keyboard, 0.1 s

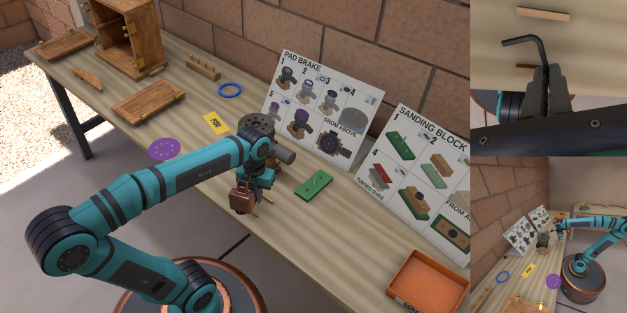R 16 1023 817, 4 100 -9, 91 -7 -40, 5. Base. Camera 1084, -4 71 70, 100 5 0

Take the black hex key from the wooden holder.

> a4 r7 s1 k2 q7 x5
